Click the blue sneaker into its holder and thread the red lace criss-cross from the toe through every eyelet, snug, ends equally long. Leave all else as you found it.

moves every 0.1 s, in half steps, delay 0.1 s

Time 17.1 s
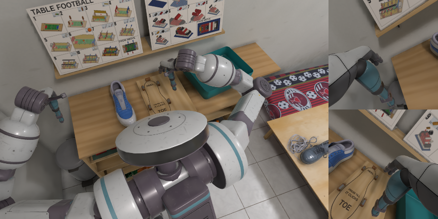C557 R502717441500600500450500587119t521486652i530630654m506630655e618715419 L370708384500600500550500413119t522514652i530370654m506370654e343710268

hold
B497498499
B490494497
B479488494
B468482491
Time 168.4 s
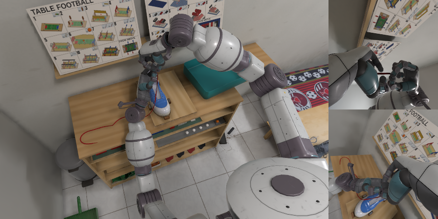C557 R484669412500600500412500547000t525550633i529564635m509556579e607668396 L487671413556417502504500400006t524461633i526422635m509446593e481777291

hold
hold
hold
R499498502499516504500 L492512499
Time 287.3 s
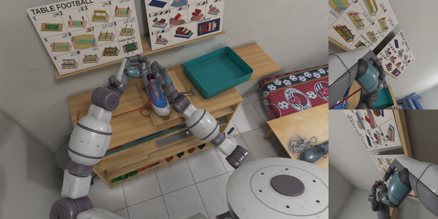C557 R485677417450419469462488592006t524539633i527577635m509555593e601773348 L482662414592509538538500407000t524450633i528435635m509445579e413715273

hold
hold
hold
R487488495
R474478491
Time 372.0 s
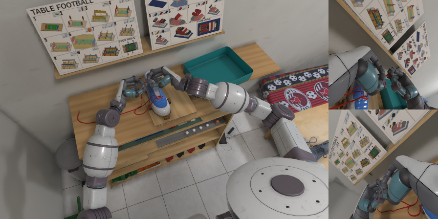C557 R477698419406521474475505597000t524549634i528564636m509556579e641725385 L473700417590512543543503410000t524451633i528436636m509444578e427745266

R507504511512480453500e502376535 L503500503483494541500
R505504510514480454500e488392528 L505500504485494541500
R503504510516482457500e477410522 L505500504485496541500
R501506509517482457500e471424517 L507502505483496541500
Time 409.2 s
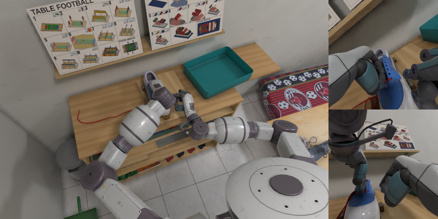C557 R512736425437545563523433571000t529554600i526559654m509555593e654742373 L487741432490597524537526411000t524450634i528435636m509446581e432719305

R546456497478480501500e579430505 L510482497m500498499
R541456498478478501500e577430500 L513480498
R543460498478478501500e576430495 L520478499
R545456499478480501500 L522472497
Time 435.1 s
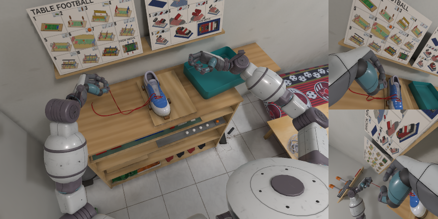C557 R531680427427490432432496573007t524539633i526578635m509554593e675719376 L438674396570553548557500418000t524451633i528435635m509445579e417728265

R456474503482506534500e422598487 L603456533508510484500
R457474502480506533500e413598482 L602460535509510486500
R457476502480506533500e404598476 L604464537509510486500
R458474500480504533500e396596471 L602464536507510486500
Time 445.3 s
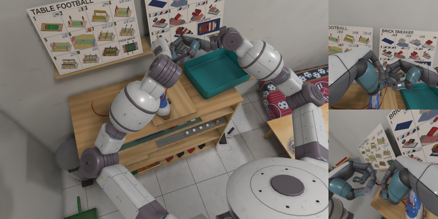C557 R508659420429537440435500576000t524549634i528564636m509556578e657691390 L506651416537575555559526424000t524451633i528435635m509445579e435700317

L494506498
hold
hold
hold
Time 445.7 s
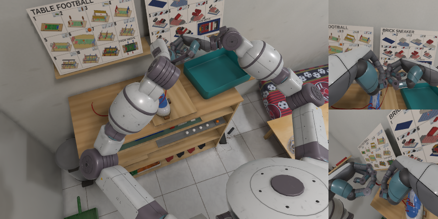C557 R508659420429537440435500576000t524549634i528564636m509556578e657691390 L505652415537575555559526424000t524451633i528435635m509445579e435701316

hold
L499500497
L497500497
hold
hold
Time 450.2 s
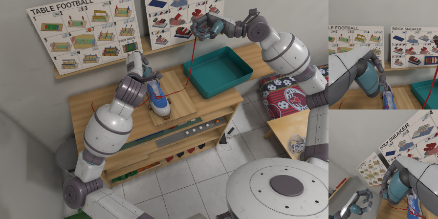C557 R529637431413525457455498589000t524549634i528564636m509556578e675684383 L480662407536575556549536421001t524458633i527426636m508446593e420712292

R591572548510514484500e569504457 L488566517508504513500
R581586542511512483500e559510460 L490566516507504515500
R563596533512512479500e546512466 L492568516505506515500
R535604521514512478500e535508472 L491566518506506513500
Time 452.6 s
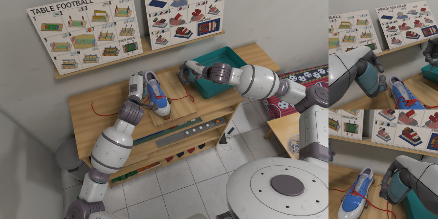C557 R521713436454589504471481594000t524549634i528564636m509556578e666692387 L473703418520575563525558423001t524458633i527426636m508446593e421732273

hold
hold
hold
hold
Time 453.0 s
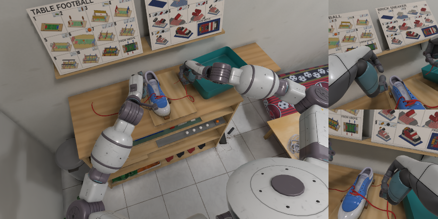C557 R521713436454589504471481594000t524549634i528564636m509556578e666692387 L473703418519575563525558423001t524458633i527426636m508446593e421732273

Lt512495503i499493505m500500505
Lt540477500i498460512m498488535
Lt555457487i504421501m497438561
Lt547441470i510417485m497384539
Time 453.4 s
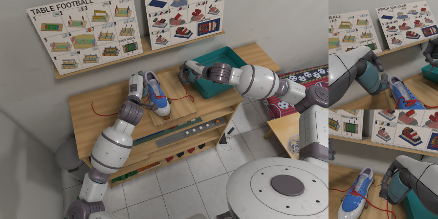C557 R521713436454589504471481594000t524549634i528564636m509556578e666692387 L473703418519575563525558423002t539452636i525414643m508446604e421732273

Lt517437458i509445478m500384501
Lt495454467i508478485m502428476
Lt492475478i504493494
Lt494494496i499507508m500502501
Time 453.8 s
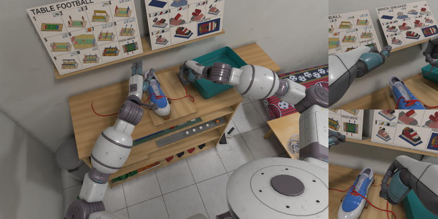C557 R521713436454589504471481594000t524549634i528564636m509556578e666692387 L473703418520575563525558423035t584382597i534332628m506322637e421732273

Lt497515510i490544527m499541520
Lt487534519i489581531m500603508
Lt472550514i494592518m502614465
Lt458556497i499568502m503578443
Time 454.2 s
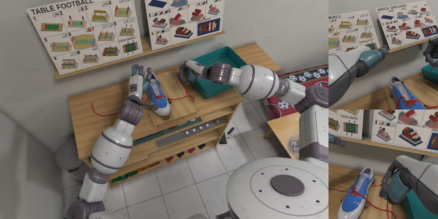C557 R521713436454589504471481594000t524549634i528564636m509556578e666692387 L473703418520575563525558423000t573389603i527371653m505365654e421732273

Lt467537495m502529456
Lt480521493i500512497
Lt492504495i501505499m500502492
Lt498502498
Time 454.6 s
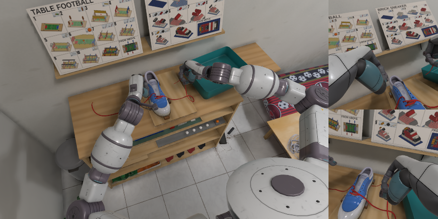C557 R521713436454589504471481594000t524549634i528564636m509556578e666692387 L473703418519575563525558423000t534444606i525435655m508445599e421732273

R496502499501500498500 L502504501t498501498
R469514497509502486500 L516528504502502505500t498501498e506510500
R436528494518502473500 L533556510502502511500i500502499e515526501
R421536491525502465500 L540576514503502516500t499499498i500501500
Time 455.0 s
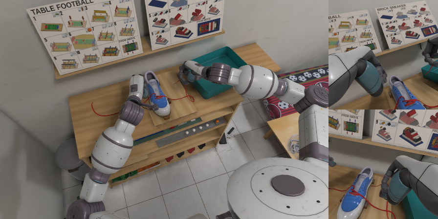C557 R520714436457590506471480593000t524549634i528564636m509556578e663692388 L474705418519575563524559423000t531446602i526440654m508445593e421733273

R429538491528504463500 L539576516503502516500
R451538489525502466500e412486521 L537570515501502515500
R469536485523502470500e433486514 L534560517502502513500t500500499
R482536485523500472500 L524548521
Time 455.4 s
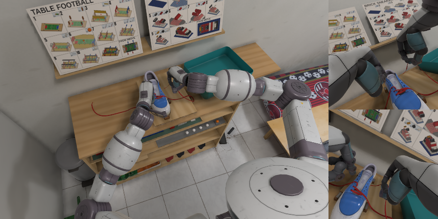C557 R506722435480595522466472590000t524549634i528564636m509556578e642690394 L482720421511576564516562423000t530445600i526440654m508445593e427741274

R486538485520500473500 L514538526501502503500
R491524490513500481500 L504532529
R495510496 L504530529
L504528529
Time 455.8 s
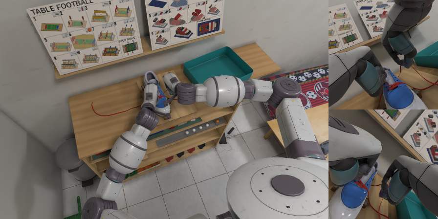C557 R504729433497593535460466585000t524549634i528564636m509556578e632689396 L485729427509576565513563424000t530445600i526440654m508445593e431746277

L504524529
L501516520
hold
hold
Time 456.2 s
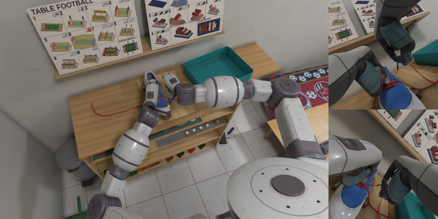C557 R504729433498593536460466585000t524549634i528564636m509556578e632689396 L486734432509576565513563424000t530445600i526440654m508445593e435748280

hold
hold
hold
R502500501
L502500501
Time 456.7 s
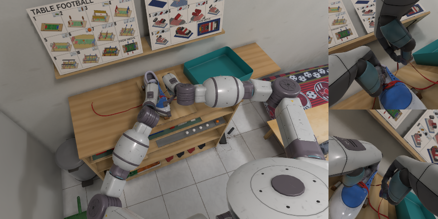C557 R504729433498593536460466585000t524549634i528564636m509556578e632689396 L486734432509576565513564424000t530445600i526440654m508445593e435748280

hold
hold
hold
R502506501504504508500 L499506502
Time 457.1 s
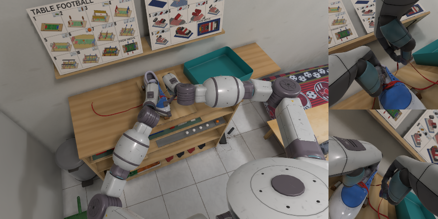C557 R504729433498593536460466585000t524549634i528564636m509556578e632689396 L486734432509576565513564424000t530445600i526440654m508445593e435748280

R504514501505508515500 L497512503e498500499
R505520504507508517500 L497518503e499502497
R502518505507508517500 L496516505e501504498
L496518505e503506497
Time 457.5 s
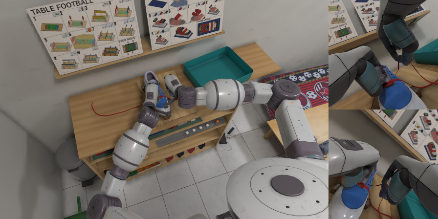C557 R505731434492592539467461586000t524549634i528564636m509556578e634693395 L485736433509576565513564424000t530445600i526440654m508445593e435749280

R498504499501502504500 L497516503e503504497
L497510501
hold
hold
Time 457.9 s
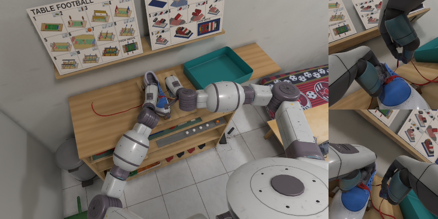C557 R504732434488591540471458586000t524549634i528564636m509556578e635695395 L485739434509576565513564424000t530445600i526440654m508445593e435749279

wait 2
R500500500
hold
R500502500
R498504499
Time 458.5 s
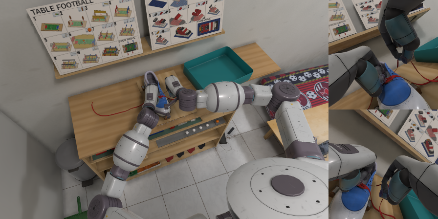C557 R505732434488591540471458586000t524549634i528564636m509556578e635695395 L485739434509576565513563424000t530445600i526440654m508445593e435749279

Lt499500500
hold
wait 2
R497498501
R496496501
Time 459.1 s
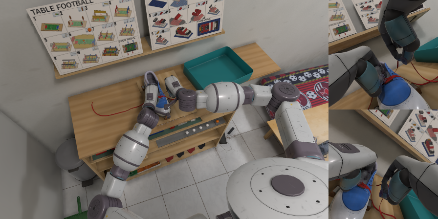C557 R504733434488591540471458586000t524549634i528564636m509556578e635696395 L485739434509576565513563424000t529445600i526440654m508445593e435749279

hold
Lt501499500
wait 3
R497504501
R494506500
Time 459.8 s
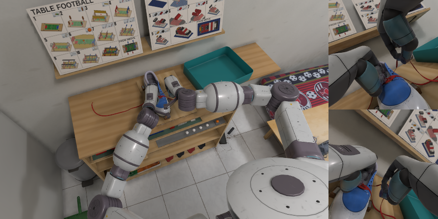C557 R504732434488591540471458586000t524549634i528564636m509556578e634695395 L485739434509576565513563424000t530445599i526440654m508445593e435749279

R491504497e489494502
R490500492
R491498490 Lt499500500
R491500488
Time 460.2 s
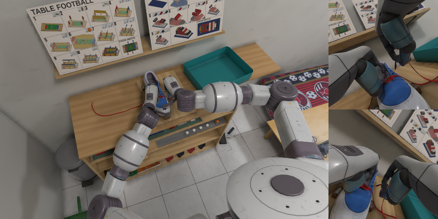C557 R502733433488591540471458586000t524549634i528564636m509556578e632695395 L485739434509576565513563424000t530445599i526440654m508445593e435749279

R491500490
R490504492 Lt500501500
R496510494
R501516496499500502500
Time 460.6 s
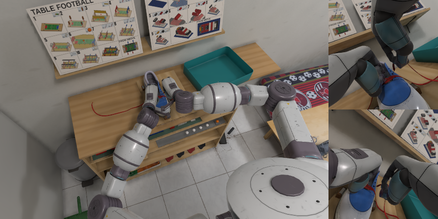C557 R500733431488591540471458586000t524549634i528564636m509556578e630695395 L485739434509576565513564424000t529445600i526440654m508445593e435749279

R505516498
R503514497499500502500
R501508498499500502500
hold
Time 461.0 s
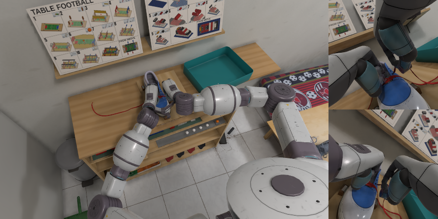C557 R501736431487591540471458586000t524549634i528564636m509556578e631698395 L485739434509576565513563424000t529446600i526440654m508445593e435749279

R500500500 Lt501499500
hold
hold
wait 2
R500500506499502508500
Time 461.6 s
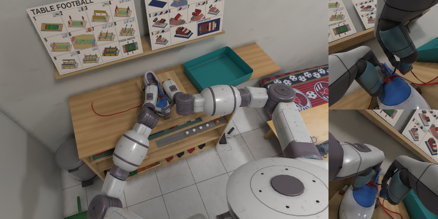C557 R501736430486591540471458586000t524549634i528564636m509556578e631698395 L485739434509576565513564424000t530445600i526440654m508445593e435749279

R499498510497504514500
R500500513495506520500e517514495
R500500511494506523500e519518494 Lt499500500
R506508506494508530500e527530490
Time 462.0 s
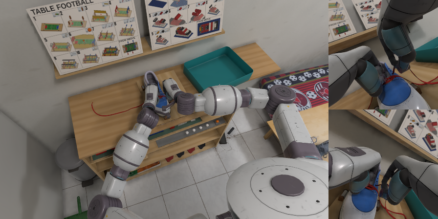C557 R500736432478590538479457588000t524549634i528564636m509556578e633700394 L485739434509576565513564424000t530445600i526440654m508445593e435749279

R508510501494510534500
R506512500493510536500
R506514500492510535500
R504512501493508531500e522538485
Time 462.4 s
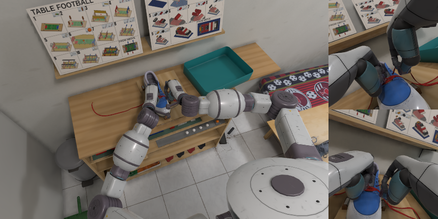C557 R500738433459584536495459591000t524549634i528564636m509556578e639708392 L485739434509576565513563424000t529445600i526440654m508445593e435750279

R503508499495506526500e517528487
R501508498496506522500e512526490
R501508498495506520500
R500506500498504512500
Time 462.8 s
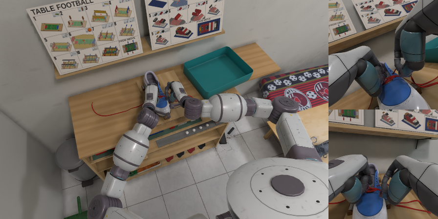C557 R501739432446577535507463593000t524549634i528564636m509556578e643715389 L485739434509576565513564424000t529445600i526440654m508445593e435749279

hold
hold
Lt501500500
R499502502499500504500
R501506503495498515500
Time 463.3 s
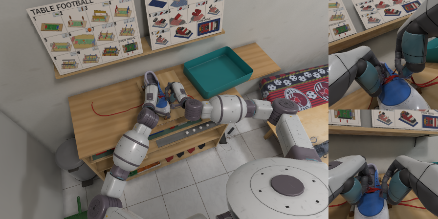C557 R500740432444575535509464593000t524549634i528564636m509556578e643717388 L485739434509576565513564424000t529445600i526440654m508445593e435750279

R503510503488498528500
R502510505486498533500e530530481 Lt499500500
R499512504489498532500e524528481
R497510503491498524500
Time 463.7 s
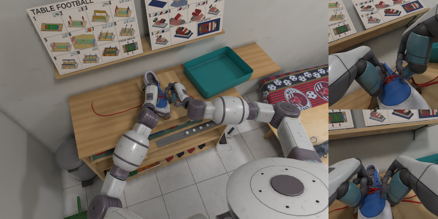C557 R500741433432567530514472595000t524549634i528564636m509556578e648722385 L485739434509576565513563424000t530445600i526440654m508445593e435750279

R496508501494498517500
hold
hold
R499500502
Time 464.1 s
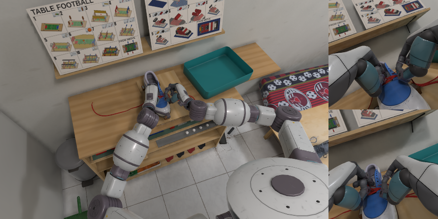C557 R499742433424559526516478596000t524549634i528564636m509556578e650726383 L485739434509576565513564424000t529445600i526440654m508445593e435749279

Lt501500500
hold
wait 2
L501492498
L502482494
